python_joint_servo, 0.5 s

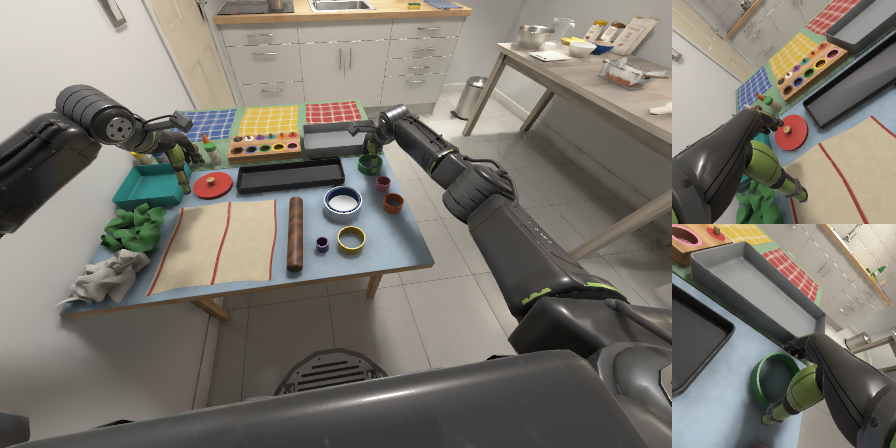R joints 73 17 -62 37 51 -55 20, 731 -220 30, 0 0 -100, 100 0 0, 96, tips 15 -11 123, 21 104 124, 4 105 125, -12 105 121, -27 101 104. L joints 79 53 -68 94 61 -75 39, 583 282 153, -1 0 -100, -100 0 1, 96, tips 15 12 123, 21 -106 124, 4 -106 125, -13 -107 122, -28 -104 102. Torso joints 337. Base. Camera 98 -10 518, 60 -9 -79, -14 -99 0
right.servo_j([1.279, 0.305, -1.087, 0.649, 0.890, -0.959, 0.342])
right.gripper.move(0.096)
right.move_thumb(0.015, -0.011, 0.123)
right.move_index(0.021, 0.104, 0.124)
right.move_middle(0.004, 0.105, 0.125)
right.move_ring(-0.012, 0.105, 0.121)
right.move_little(-0.027, 0.101, 0.104)
left.servo_j([1.376, 0.925, -1.180, 1.645, 1.068, -1.309, 0.688])
left.gripper.move(0.096)
left.move_thumb(0.015, 0.012, 0.123)
left.move_index(0.021, -0.106, 0.124)
left.move_middle(0.004, -0.106, 0.125)
left.move_ring(-0.013, -0.107, 0.122)
left.move_little(-0.028, -0.104, 0.102)
torso.move(0.337)
base.move(0.000, 0.000, 0.000)

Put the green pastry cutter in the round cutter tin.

right.servo_j([1.274, 0.299, -1.084, 0.638, 0.888, -0.949, 0.339])
right.gripper.move(0.088)
right.move_thumb(0.015, -0.001, 0.124)
right.move_index(0.021, 0.094, 0.125)
right.move_middle(0.004, 0.097, 0.125)
right.move_ring(-0.012, 0.097, 0.121)
right.move_little(-0.027, 0.094, 0.107)
